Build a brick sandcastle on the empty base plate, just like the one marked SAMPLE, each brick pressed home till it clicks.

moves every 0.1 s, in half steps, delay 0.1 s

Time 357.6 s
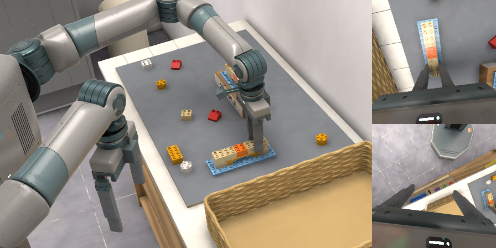C537 R440724479500600500527500596128e394672410 L513785588500600500468500595044e462698654

hold
hold
hold
hold
L498476500
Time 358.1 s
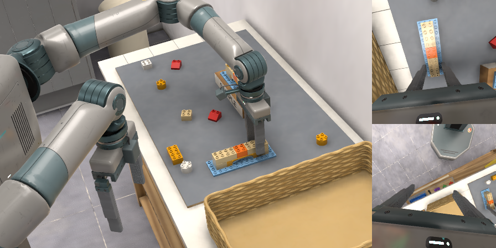C537 R440724479500600500527500596128e394672410 L513786588500600500468500595050e462698654

L504456501
L530440505503496494500e505472485
L559440510504492490500e508470475
L595452515506488487500
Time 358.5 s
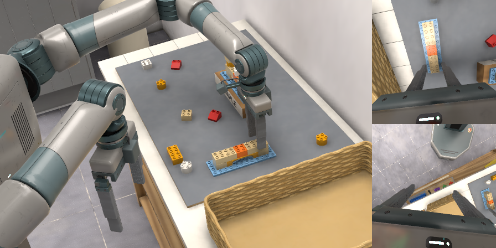C537 R440724479500600500527500596128e394672410 L516779589502600501467500594050e462694653

L622470520506486485500
L639486520506484485500
L644500523507484483500
L642510523509484483500e536526401
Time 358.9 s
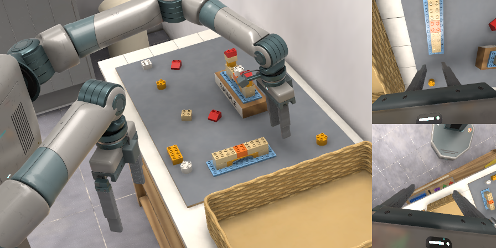C537 R441724479500600500527500596128e394672410 L537776592508600504459500591050e466695643

L636520524509484481500e535532396
L616530519509486483500
L592538517506488485500
L561540512
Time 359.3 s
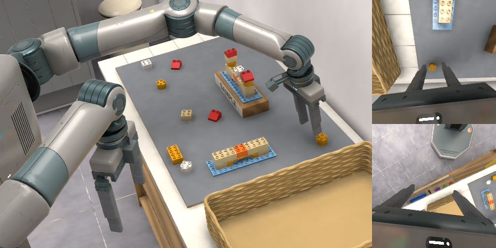C537 R441724479500600500527500596128e394671410 L556780595515598509452499588050e471700629

L533536507
L514526502
hold
hold
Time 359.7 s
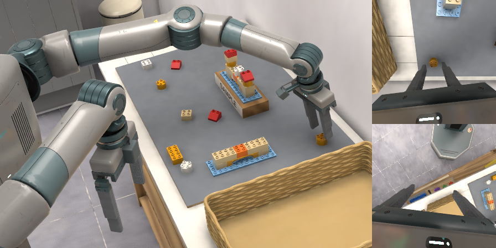C537 R440724479500600500527500596128e394671410 L561785596518598510451500587050e472704624

hold
hold
L498508502500502500500
L498516502
L496526501
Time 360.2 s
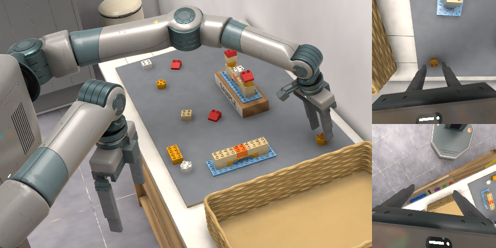C537 R440724479500600500527500596128e394671410 L561786596518598510451500587050e472705624

L496530499500502498500
L496528499
L498522500
hold
